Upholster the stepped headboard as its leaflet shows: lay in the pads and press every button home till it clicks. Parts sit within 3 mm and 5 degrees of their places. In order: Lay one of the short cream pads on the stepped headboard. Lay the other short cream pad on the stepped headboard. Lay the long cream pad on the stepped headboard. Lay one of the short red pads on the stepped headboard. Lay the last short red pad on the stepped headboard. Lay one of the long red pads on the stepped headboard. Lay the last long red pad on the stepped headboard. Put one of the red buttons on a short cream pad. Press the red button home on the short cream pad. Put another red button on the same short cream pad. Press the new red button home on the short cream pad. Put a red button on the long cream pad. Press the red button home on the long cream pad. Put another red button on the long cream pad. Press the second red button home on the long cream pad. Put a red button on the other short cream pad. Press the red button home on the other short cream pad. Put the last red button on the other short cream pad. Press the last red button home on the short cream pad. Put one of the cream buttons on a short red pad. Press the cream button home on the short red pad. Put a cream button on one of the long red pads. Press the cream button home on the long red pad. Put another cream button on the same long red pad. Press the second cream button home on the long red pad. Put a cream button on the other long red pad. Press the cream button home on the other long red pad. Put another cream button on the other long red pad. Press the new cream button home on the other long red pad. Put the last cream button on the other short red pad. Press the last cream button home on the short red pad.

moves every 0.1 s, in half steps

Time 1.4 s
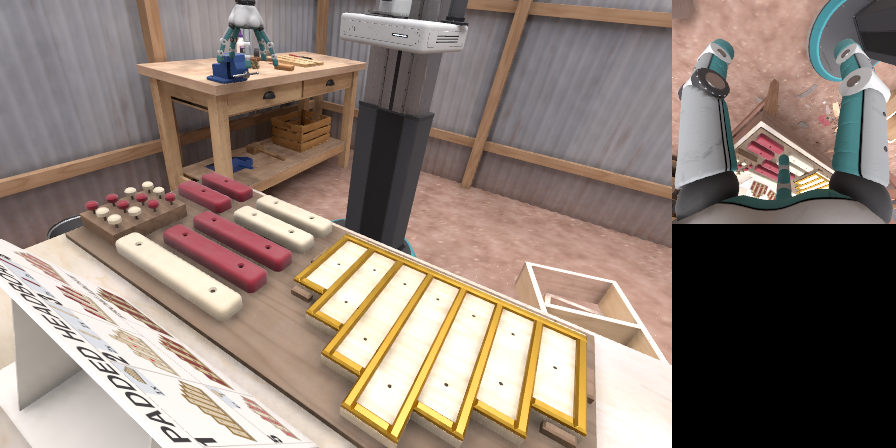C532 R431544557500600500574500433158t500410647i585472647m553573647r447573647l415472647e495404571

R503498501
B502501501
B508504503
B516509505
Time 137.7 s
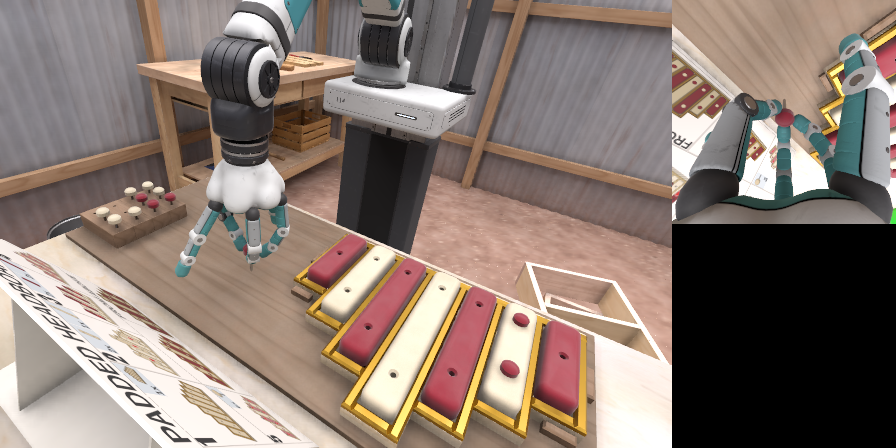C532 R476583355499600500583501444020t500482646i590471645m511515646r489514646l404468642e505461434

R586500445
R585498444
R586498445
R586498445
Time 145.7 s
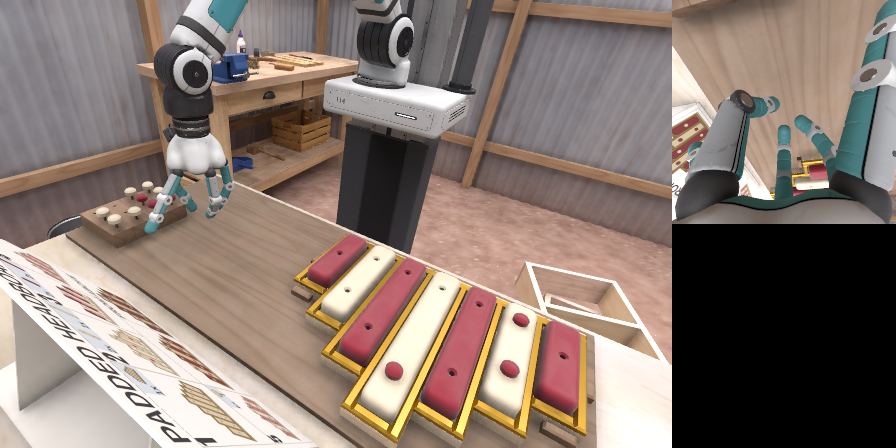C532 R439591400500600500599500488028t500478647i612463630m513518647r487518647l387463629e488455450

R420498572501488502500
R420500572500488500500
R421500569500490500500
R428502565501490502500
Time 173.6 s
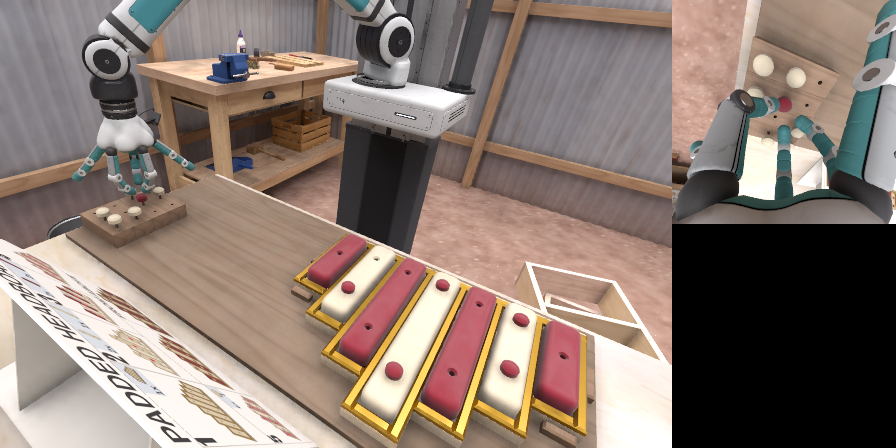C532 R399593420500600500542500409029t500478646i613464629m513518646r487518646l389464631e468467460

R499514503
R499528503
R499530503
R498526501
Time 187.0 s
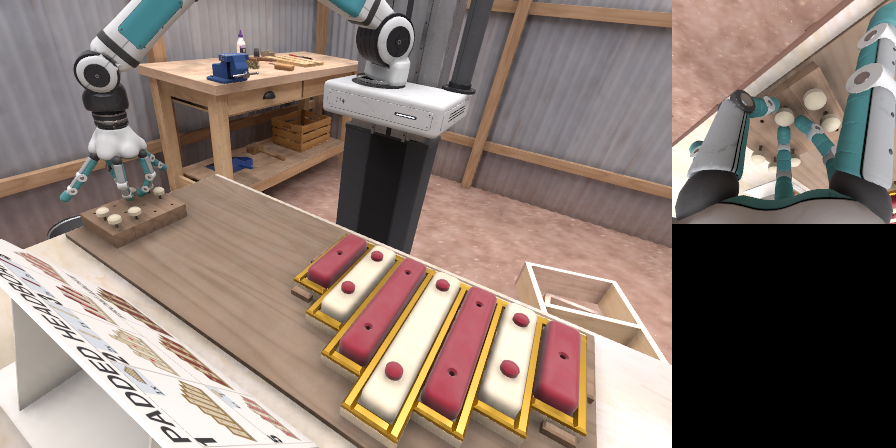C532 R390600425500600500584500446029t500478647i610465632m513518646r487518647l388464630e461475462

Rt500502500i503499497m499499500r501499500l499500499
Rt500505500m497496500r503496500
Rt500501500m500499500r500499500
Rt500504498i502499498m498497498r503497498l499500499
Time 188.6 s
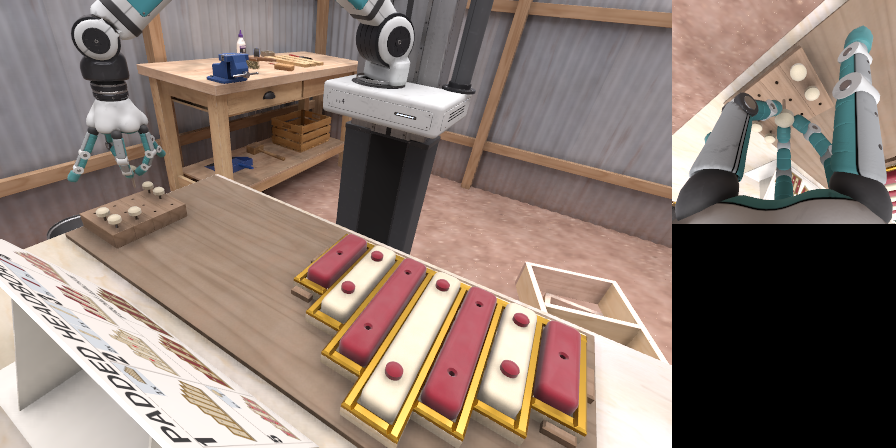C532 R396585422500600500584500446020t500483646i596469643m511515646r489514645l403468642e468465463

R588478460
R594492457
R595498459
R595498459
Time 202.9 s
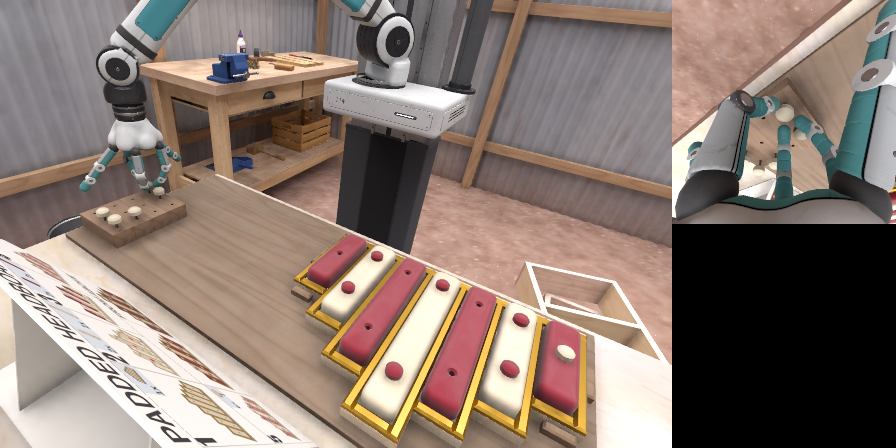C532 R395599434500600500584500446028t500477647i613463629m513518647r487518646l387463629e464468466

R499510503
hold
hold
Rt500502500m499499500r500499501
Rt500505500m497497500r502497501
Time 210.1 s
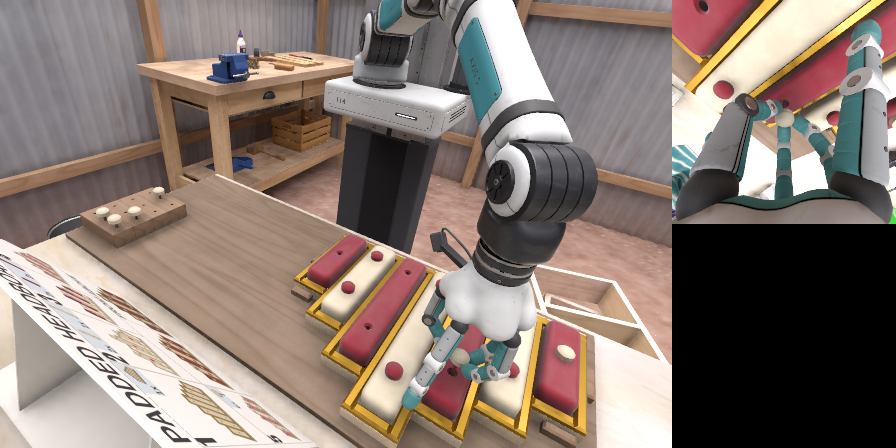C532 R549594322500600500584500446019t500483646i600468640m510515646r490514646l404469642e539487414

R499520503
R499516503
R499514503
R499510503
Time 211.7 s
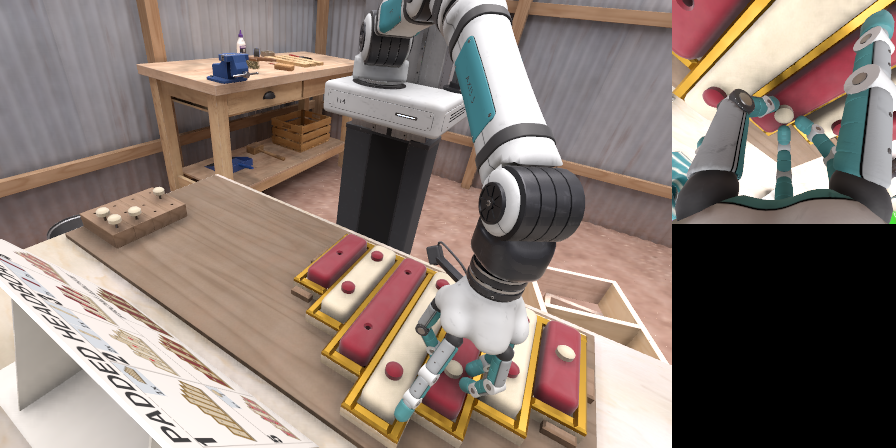C532 R549599322500600500584500446030t500477646i606466635m513519646r487519646l394465635e540490413

R497478507t500502500i508497493m500499500r500499500l491497492
R498478504t500505500m498496500r502497500
R499486503m497496500
Rt500505500m497496500r503497500
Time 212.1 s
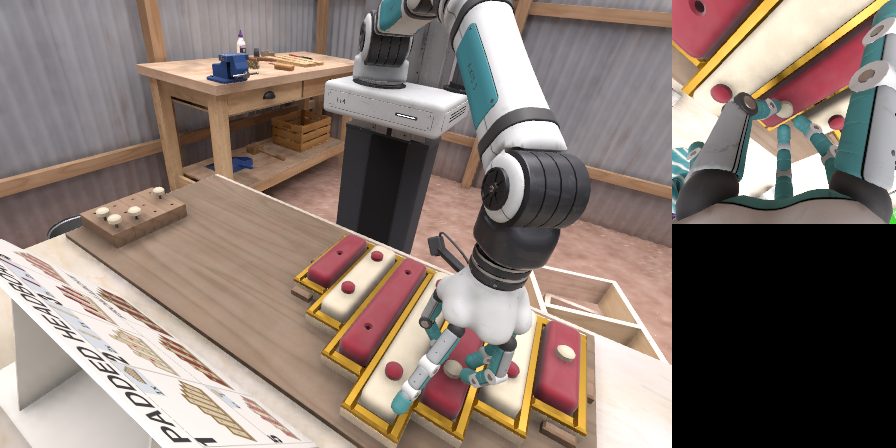C532 R549596322500600500584500446023t500481646i612464630m512516647r488516646l387463629e539488414

Rt500505500m497496500r503497500
R499500503m497496500r503497500
R499502503t500501500m499499500r501498500
R499506503t500503498i500501500m498497498r501497498l501501501
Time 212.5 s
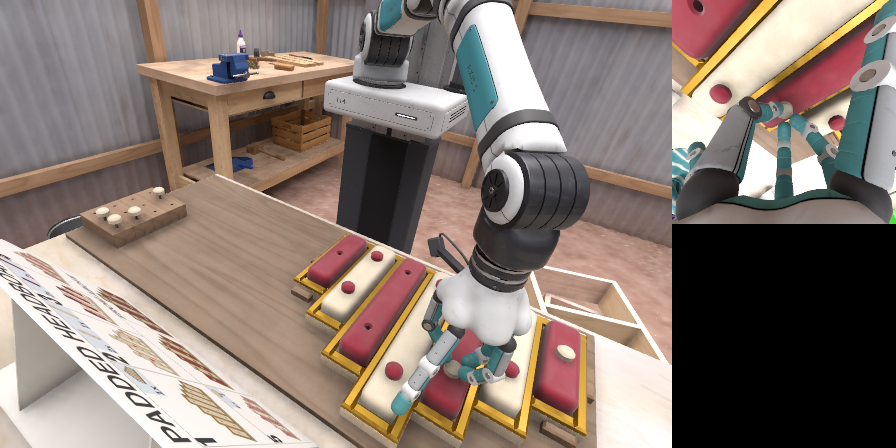C532 R549596322500600500584500446015t500485646i612463630m509513647r491513646l387463629e539488414

R499510503t500501500i501500499m499499500r500499500l500501500
R499510503t500501500i501500499m499499500l500501500
R499510503t500503499i500499499m498497499r502498499l502500502
R499514506t500504498i498500501m498497498r502497498l505501504
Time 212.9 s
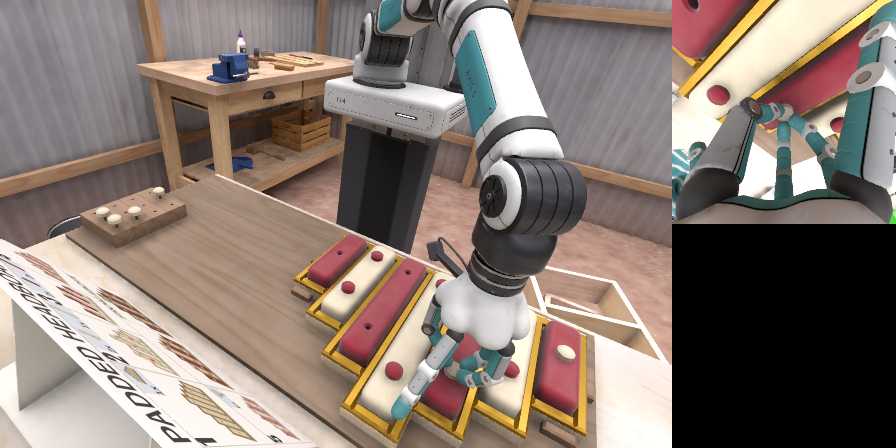C532 R549598322500600499584500446011t500488645i609464633m508511646r491512646l388464630e539489413

R499516506t500503498i498501502r502497498l506501505
Ri499500501m498496498l506502505
R500514504r501499499l506502505
Rl505502504
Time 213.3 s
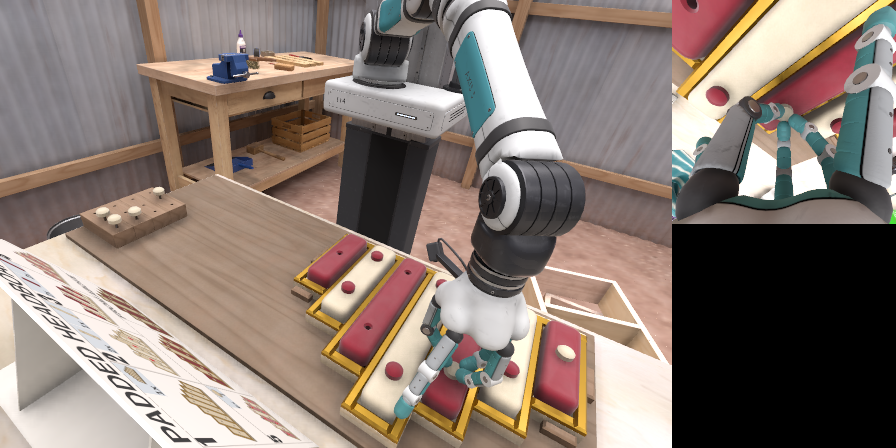C532 R549598322500600499584500446011t500487645i607465635m508511646r492511645l396466636e539490413

hold
R499510506i499501500r501499500
R496492505
R488472510t500502500m498497499l501500501
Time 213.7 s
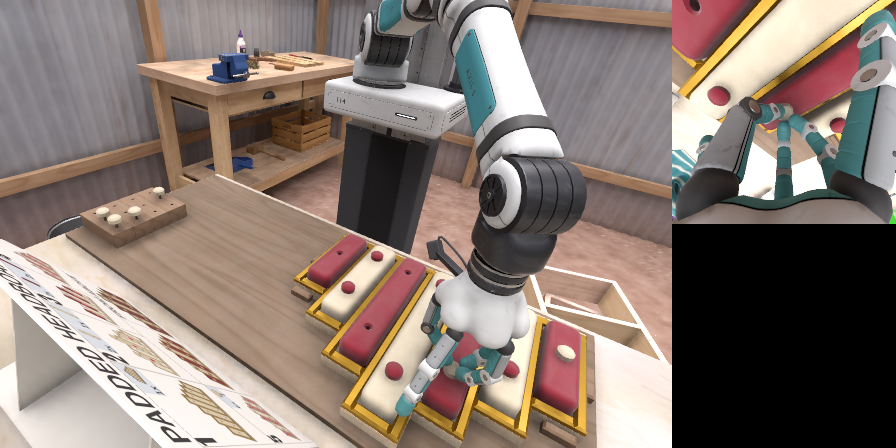C532 R548597322500600500584500446009t500489644i605466635m508510645r492511645l398467638e539489413

R457460525t501500500i501499499m499499499r500500499l501500500
R426460540t500495501i503499498m502504501r498503500l497499498
R410474548t500491501i505498496m505507501r495506501l493498494
R405490549t500490502i505499496m505508502r495507502l491497493
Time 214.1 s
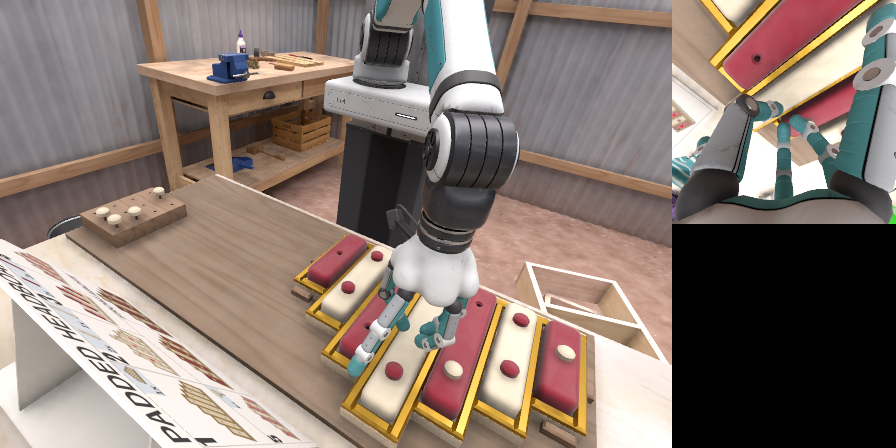C532 R532590331500600499584499446019t500483645i609464632m510514646r489514645l394466635e532476418

R404498550i504499497m504506501l493498494
R404498550i503499498l495498496
R404496550
R403498552l498499498
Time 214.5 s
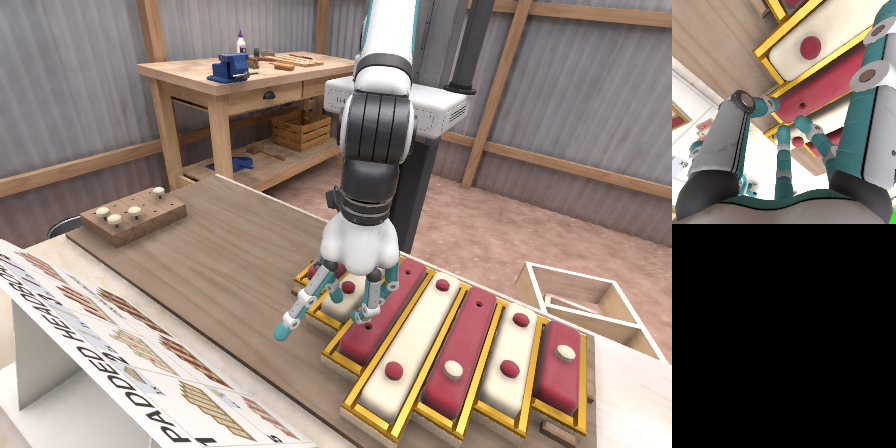C532 R513590340501600499584499446028t500478647i612464630m513518647r487518646l389464631e522469423

R403498552i501500499
R404498550
R404498550i502499498
R404498550
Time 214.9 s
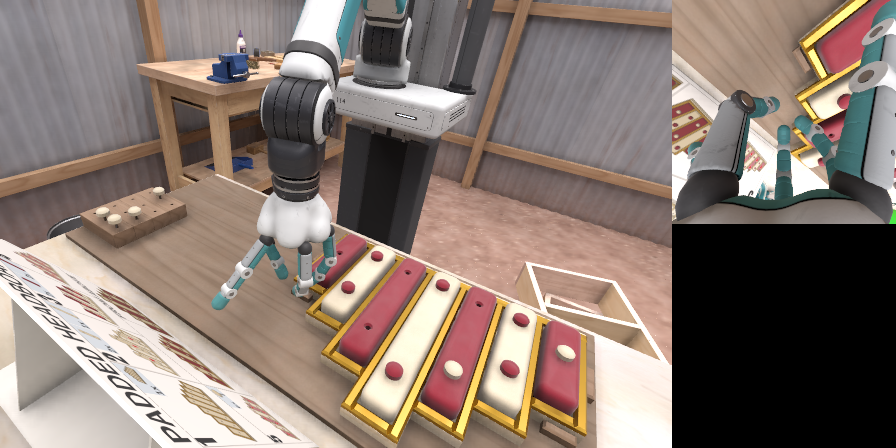C532 R489590352501600500584499446029t500478647i612464630m513518647r487518646l387463629e512464428

R404498550
R404498550i501500499
R404498550
R405498551
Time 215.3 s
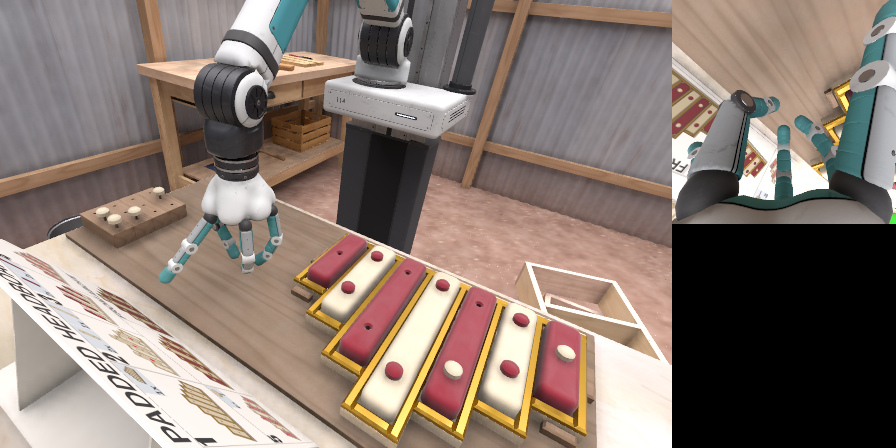C532 R470590361501600500584499446029t500478647i612464630m513518647r487518646l387463629e502463433

R405498551
R404498550i502499498
R404500550
R404500550
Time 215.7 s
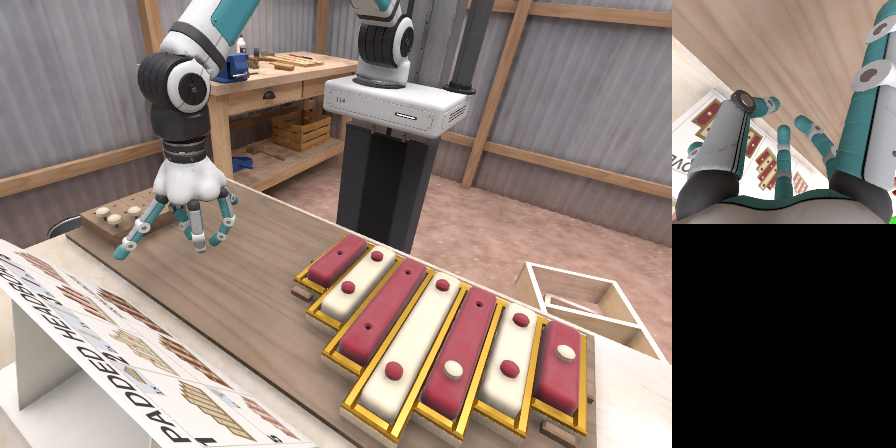C532 R446591373501600500584499446029t500478647i613463629m513518647r487518646l387463629e492464438

R404498550i500500499
R405498551
R404498550i501500499
R404500550i502499498
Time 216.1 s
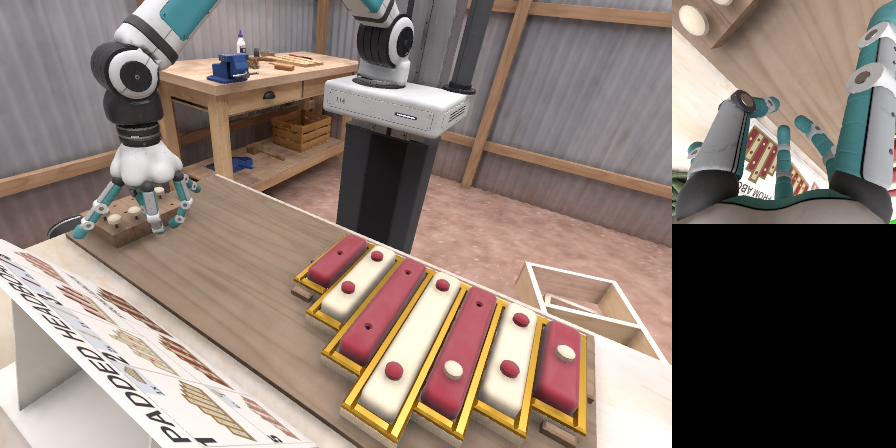C532 R424590384500600500584499446029t500478647i610464632m513518647r487518646l387463629e481467443

R404500550i502499498
R404498550i503499497
R404500550
R405500549
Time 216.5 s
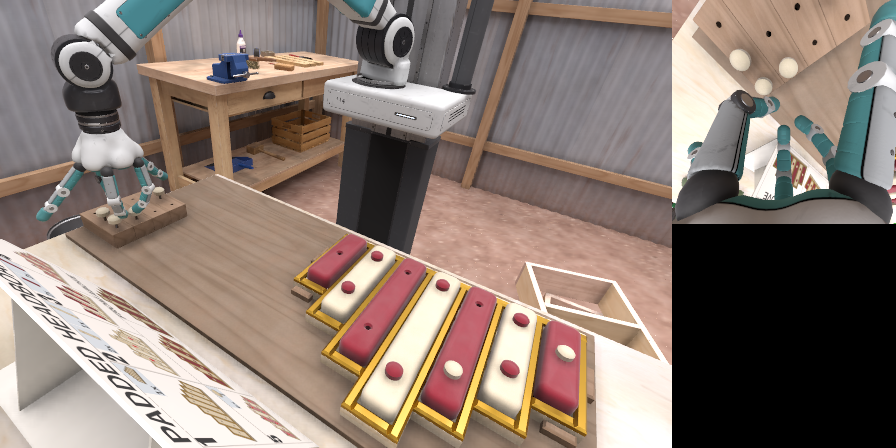C532 R405590393501600500584499446029t500478647i611464631m513518647r487518646l387463629e471474448

R413502546
R426504540
R447508529
R469510518
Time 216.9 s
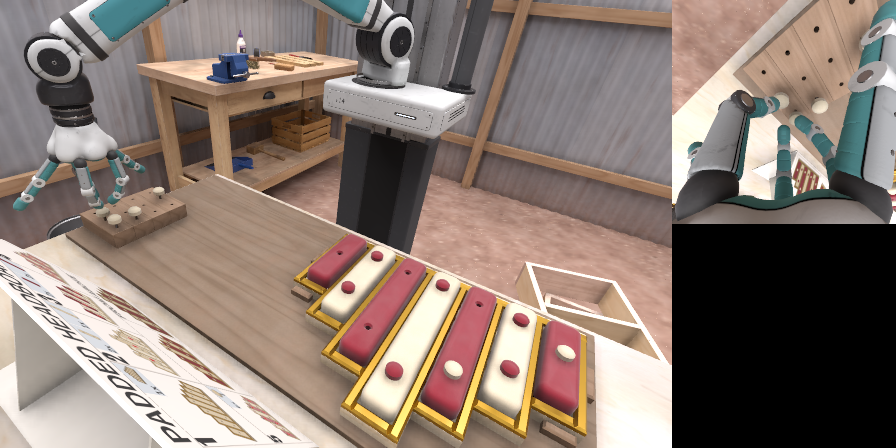C532 R388592402501600500584499446029t500478647i611464631m513518647r487518646l387463629e463482452

R487506509
R495500503
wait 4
R499500503
hold
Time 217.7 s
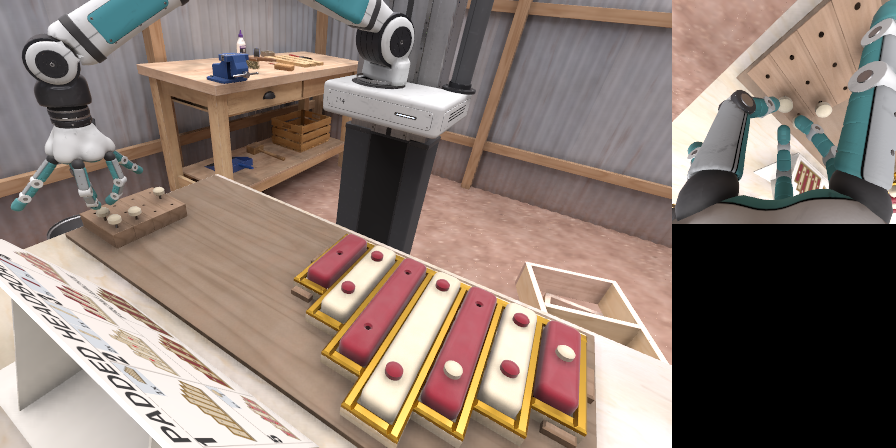C532 R387592402500600500584500446029t500478647i611464631m513518647r487518646l387463629e463483452

hold
R501514502
R501528502
R500532500
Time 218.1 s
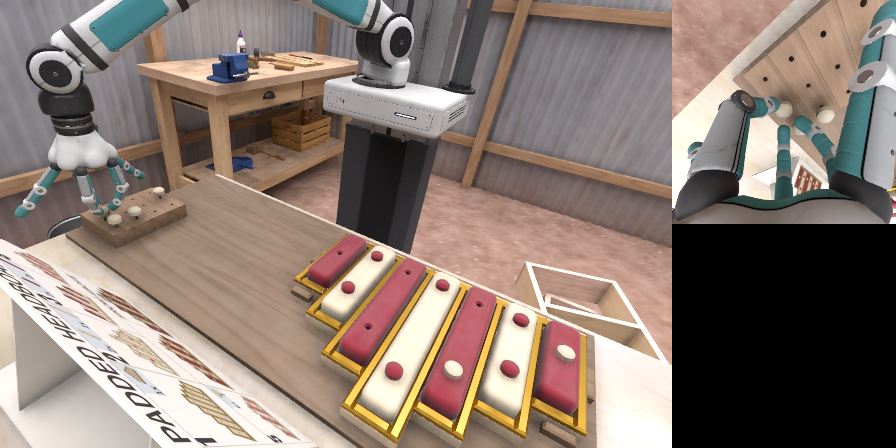C532 R387597402500600500584500446029t500478647i611464631m513518647r487518646l387463629e462485452

R498526501
R499518503
R499510503
hold
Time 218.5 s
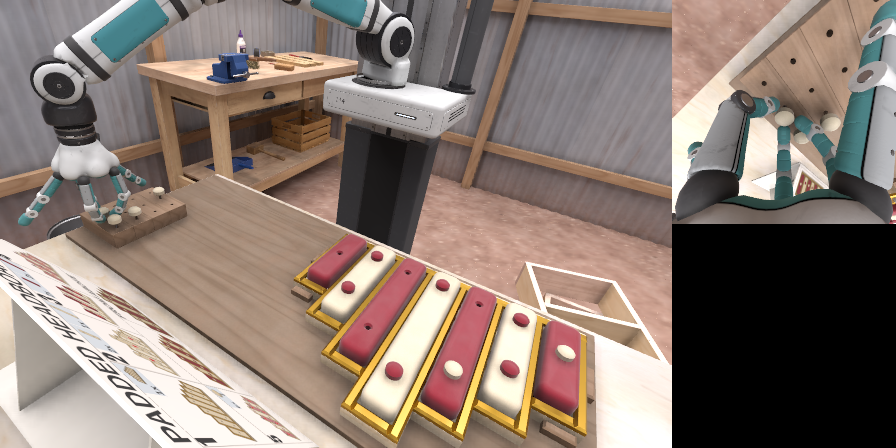C532 R387600402500600500584500446029t500478647i611464631m513518647r487518646l387463629e461488451

R499500503
Rt500502500i502500498m499498500r501499500
Rt500505500m497496500r503496500
Rt500504499i501500499m498497499r502498499
Rt500501500i502499498m500499500r501499500
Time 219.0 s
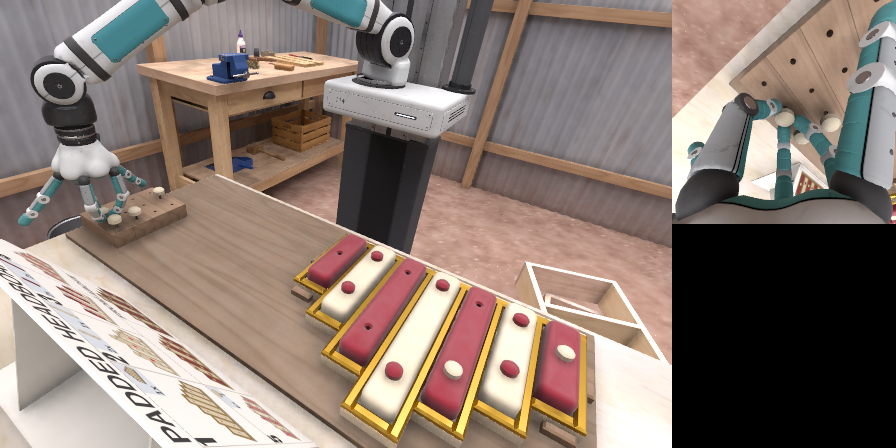C532 R387600402500600500584500446022t500481647i610465632m511516647r489516646l387463629e461488451

Rt500501500m500499500
Rt500505498i502499498m498496498r502497499l501500501
Rt500508496i499500501m495493497r504494497l504501503
Rt500510495i495502504m494492496r505493496l507502506
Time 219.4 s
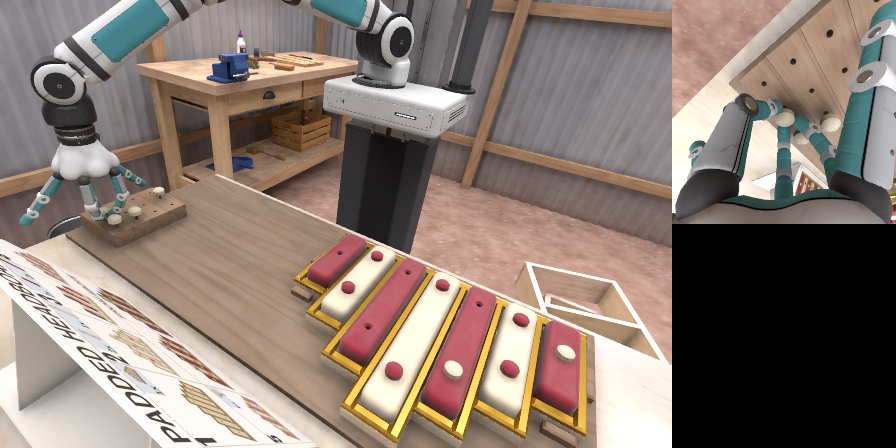C532 R387600402500600500584500446021t500482646i610464632m511515647r489515646l389464631e461488451

Ri493502506l506502505
Ri494502505m495492495l506502505
Ri494502505l506502505
Rl506502505
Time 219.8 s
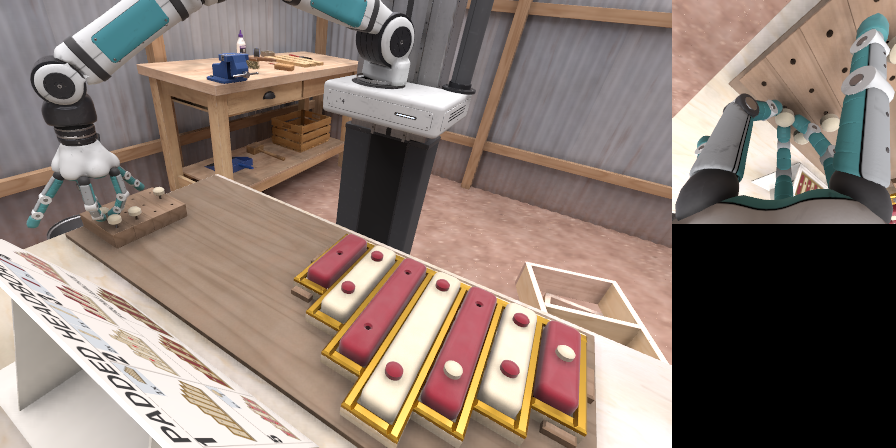C532 R387600402500600500584500446019t500483646i602467638m511515646r490514646l397466637e461488451

Rl506502504
R499496503
R499478503
R499458503l503501502
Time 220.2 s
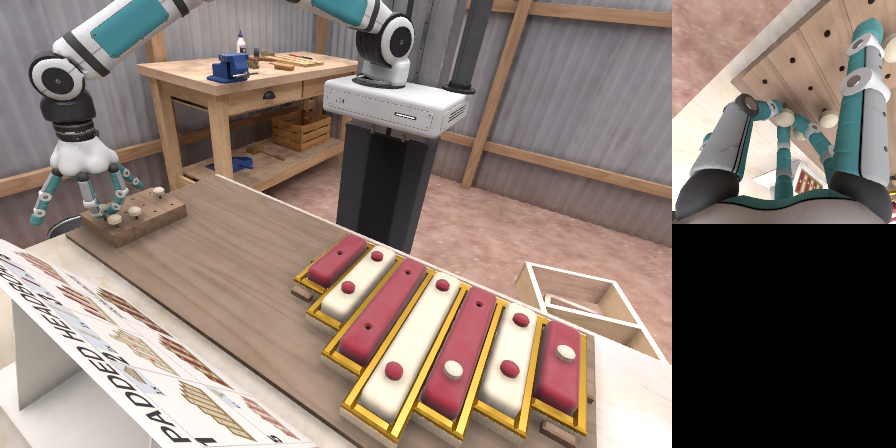C532 R387597402500600500584500446019t500483646i601467640m511515646r490514646l402468641e462487451

R503440501l504502502
R512434500
R544444491
R576460482i499500501l504501502
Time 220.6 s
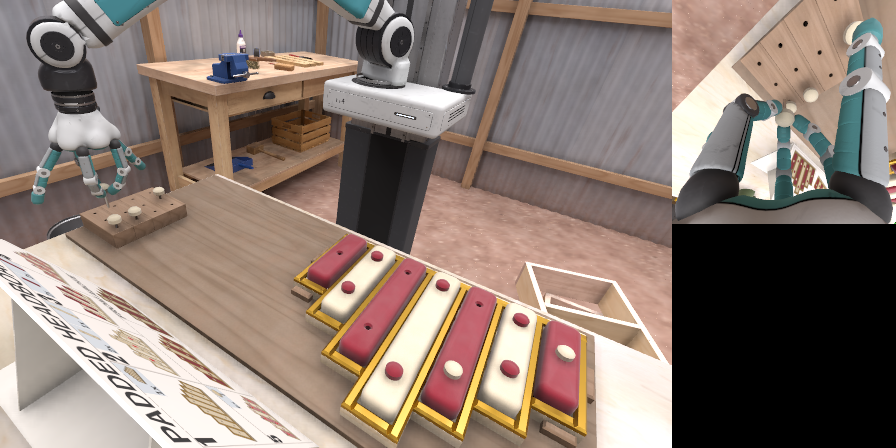C532 R394585400500600500584500446019t500483646i600467640m511515646r490514646l407470643e466476453

R595476478
R599490477
R601498476
R602498478
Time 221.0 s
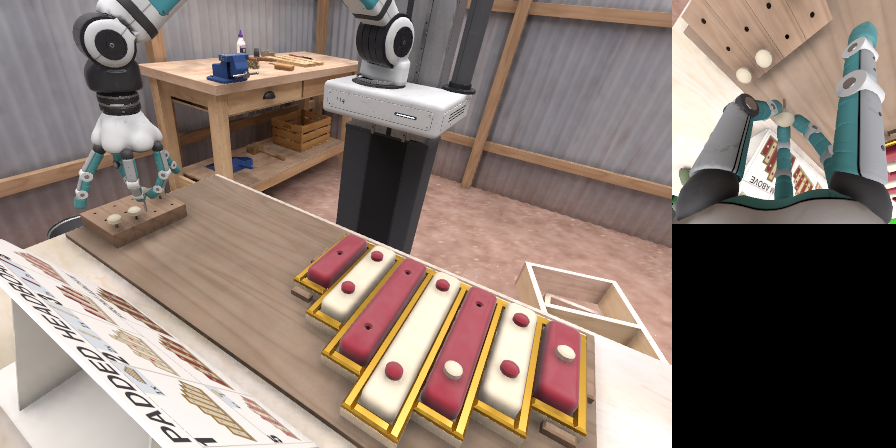C532 R414583395499600500584500446019t500483646i598468641m511515646r490514646l409470645e478463451

R602498478
R601498476
R601500476
R601500476
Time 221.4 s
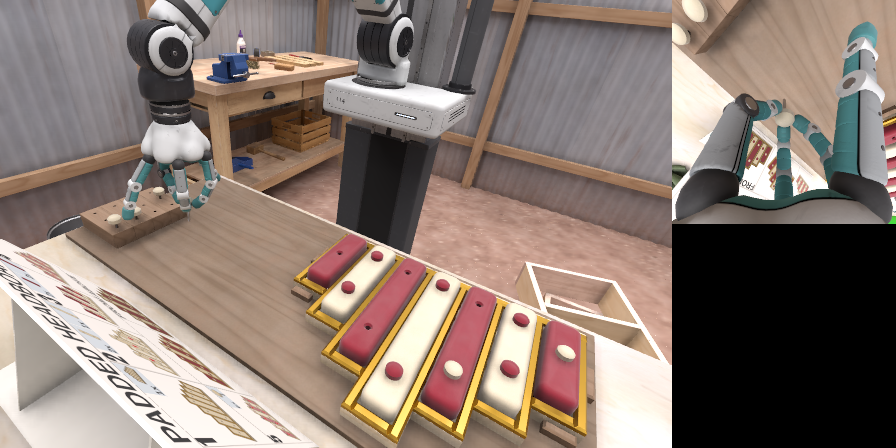C532 R440583389499600500584500446019t500483646i598468641m511515646r490514646l410471645e489455449

R601498476
R599498477
R600498479
R601498476
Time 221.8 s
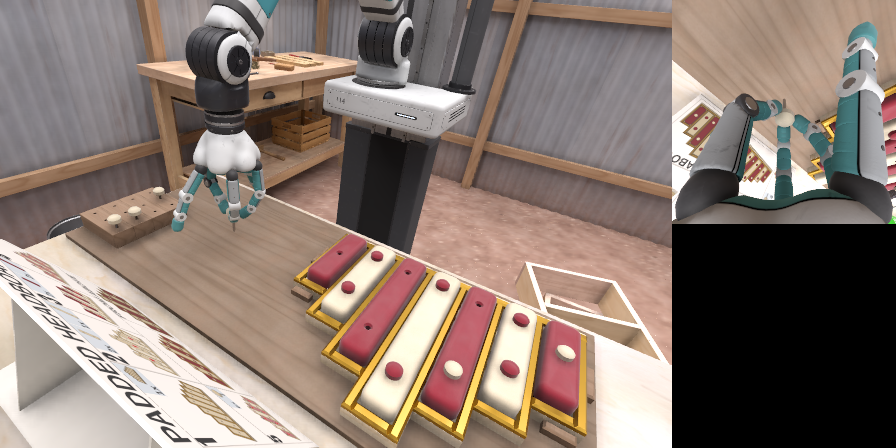C532 R463583383499600500584500446019t500483646i598468641m511515646r490514646l410471645e500451447

R601498476
R601500476
R601498476
R601498476
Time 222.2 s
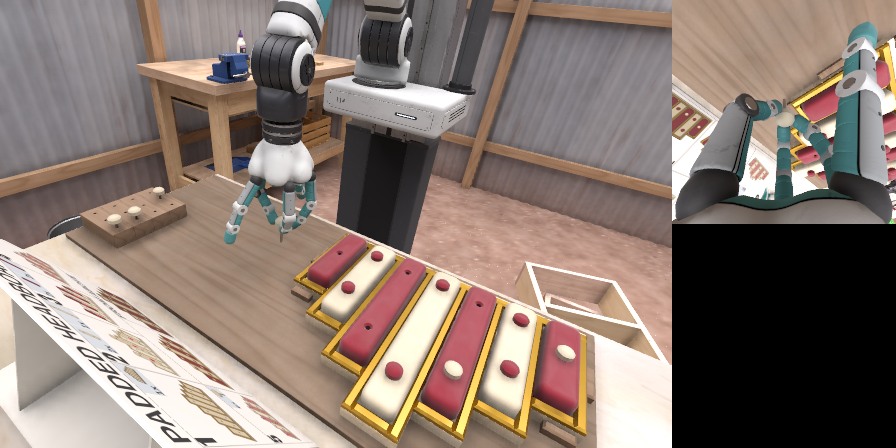C532 R486583377499600500584500446019t500483646i598468641m511515646r490514646l410471645e510448445

R602498478
R602498478
R599498477
R599498477
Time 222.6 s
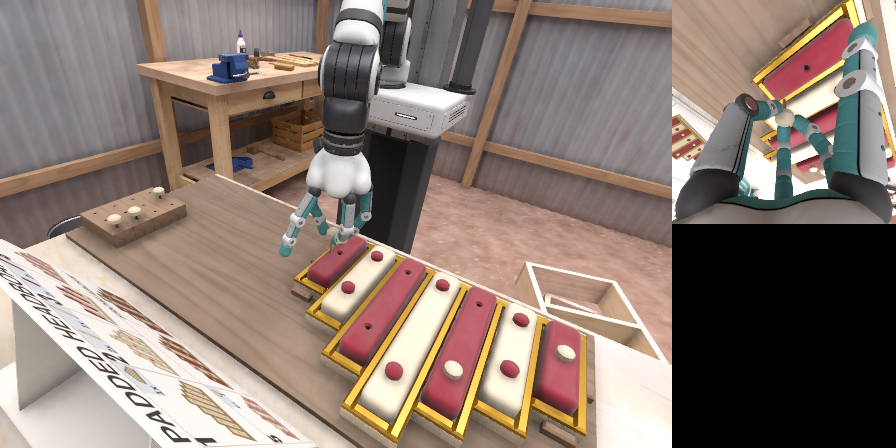C532 R506583372499600500584500446019t500483646i598468641m511515646r490514646l410471645e520447443

R601498476m496492496r505496497l501501500
R601500476
R601500476
R601498476
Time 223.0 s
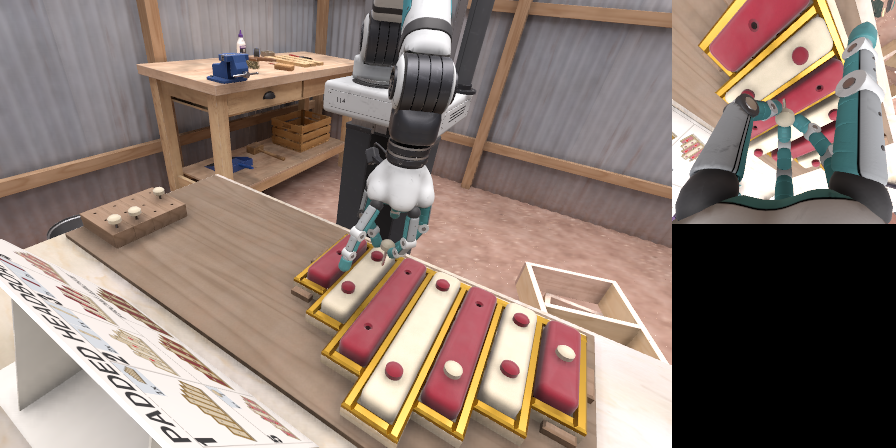C532 R531583366499600500584500446019t500483646i598468641m511515647r490514646l411471645e530449440

R601496476
R601498476
R601500476
R599498477
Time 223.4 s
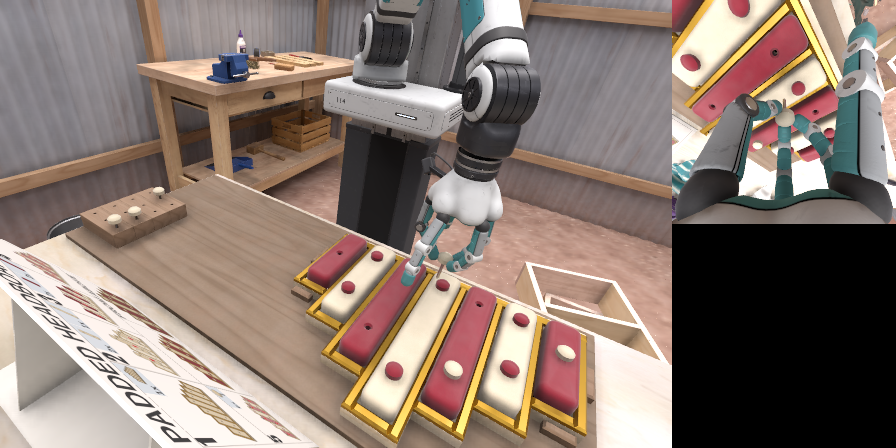C532 R551583361500600500584500446019t500483646i598468641m511515647r490514646l411471645e540452436

R590500481
R576504482
R552508488
R530508495
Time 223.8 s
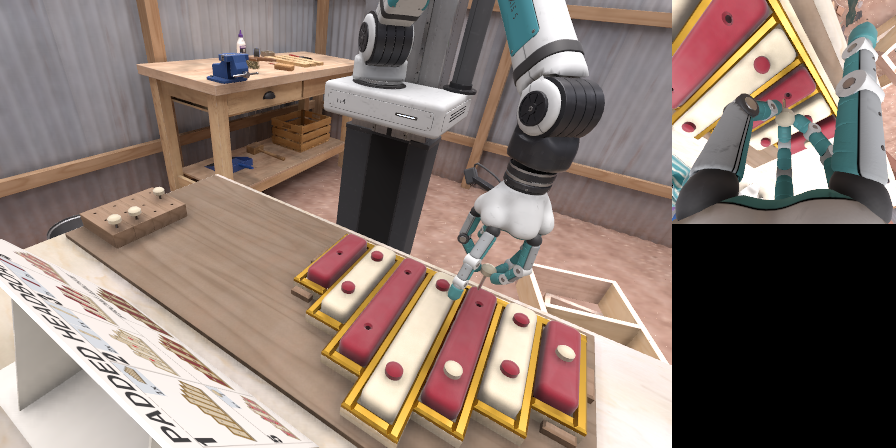C532 R569584356500600500584500446019t500483646i598468641m511515647r490514646l411471645e548457433

R513504499
hold
hold
Rm495492495r503495497
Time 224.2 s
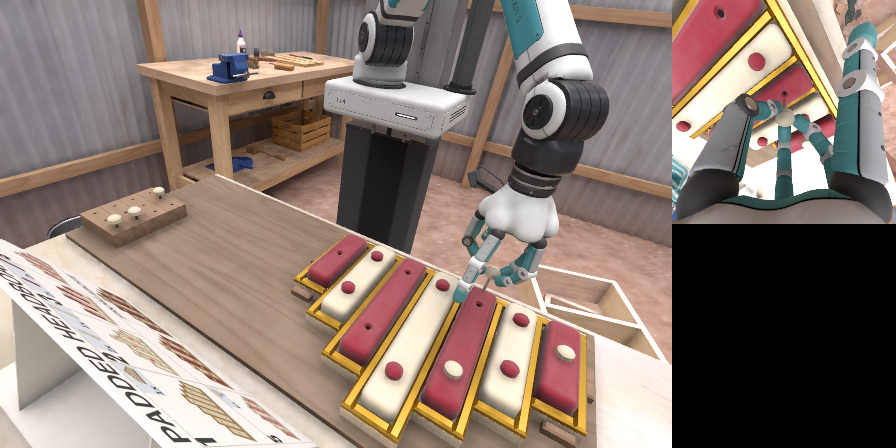C532 R570585356500600500584500446019t500483646i598468641m511515647r490514646l411471645e549458433

hold
hold
R502510499
R502524496
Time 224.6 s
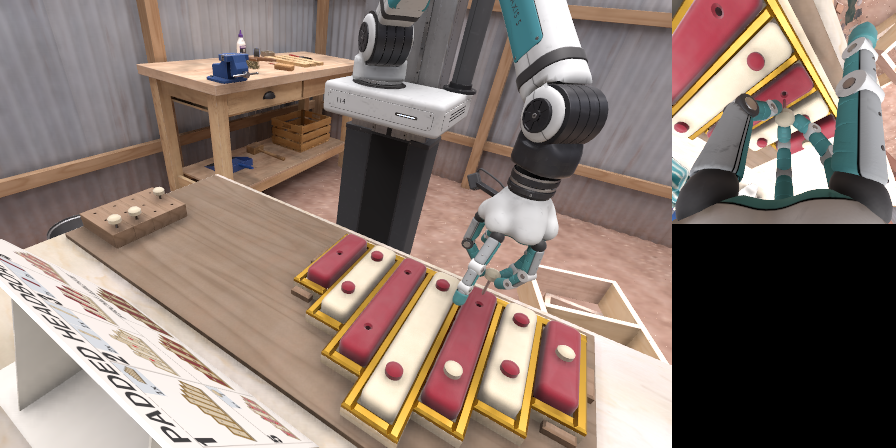C532 R571587356500600500584500446019t500483646i598468641m511515646r490514645l411471645e549459432

R502528499
R500526500
R499526503
R499524503
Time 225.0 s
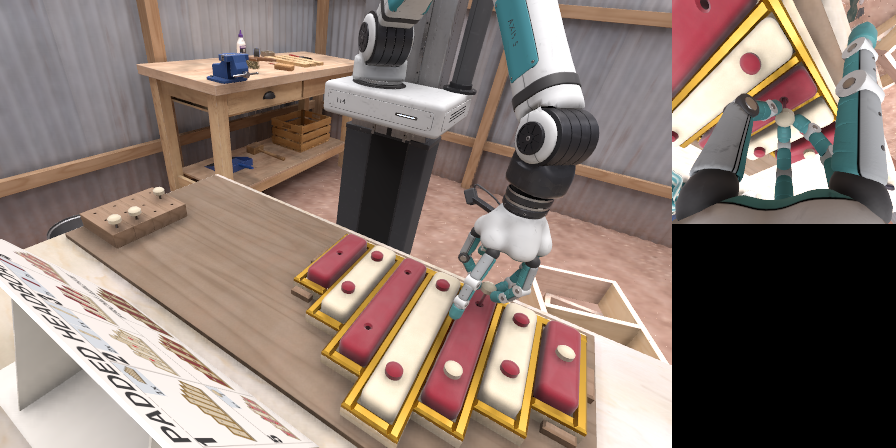C532 R571593355500600500584500446019t500483646i598468641m511515646r490514645l411471645e550462430

R499522503
R498520501
R498516501
R499514503
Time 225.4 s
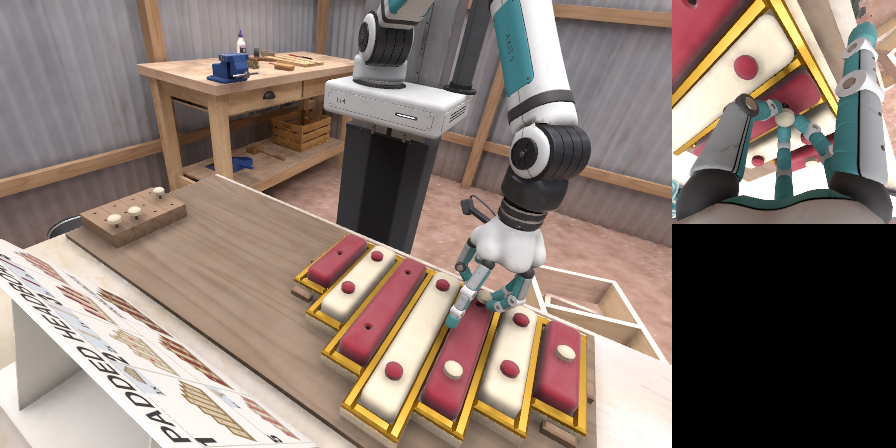C532 R571598355500600500584500446019t500483646i598468641m511515646r490514645l411471645e550465428

R499510503
R499506503t500507496m496494496r503496498
R499502503t500502499i501500500m499498499r501499499
Rt500499500m500501500r500501500
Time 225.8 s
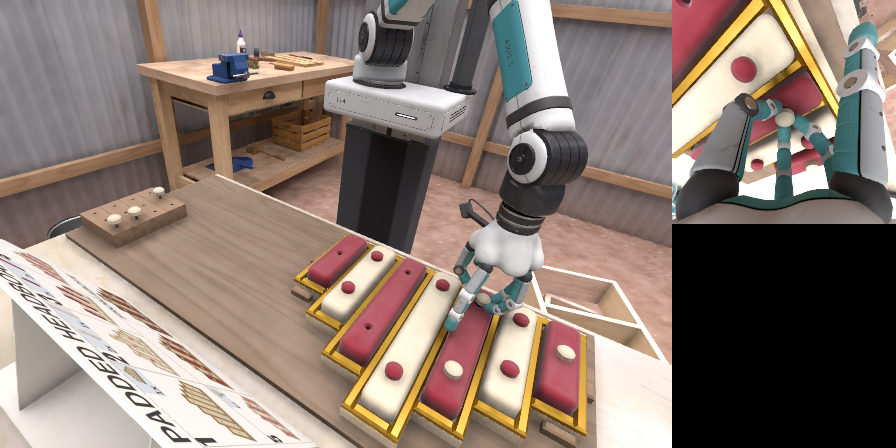C532 R571599355500600500584500446021t500482646i598468641m512515646r490514646l411471645e551466427

hold
Rt500499500m500501500r499501500
Ri499500501m501500500
R498498501t500497500m502502500r498502500
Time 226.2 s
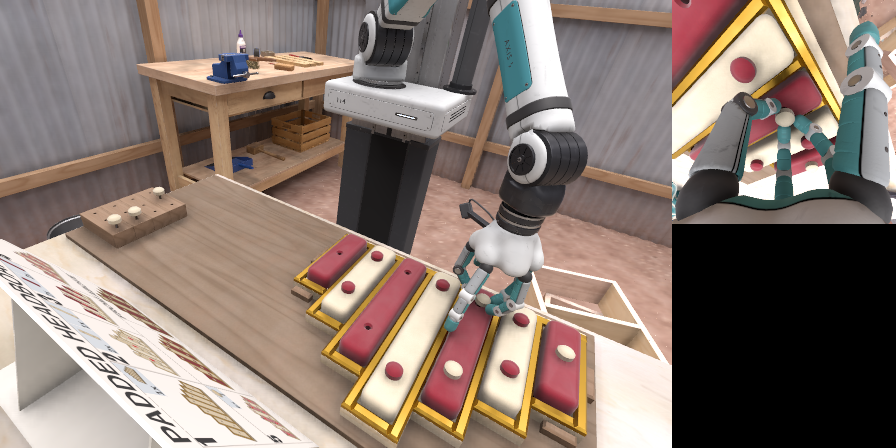C532 R571599355500600500584500446024t500480647i598468641m512516647r489515646l411471645e551466427

Ri499500501
Rt500497500i503499498l496499498
Ri507498495r499502501l488496493
R499496503i508498494m500501500l487495492
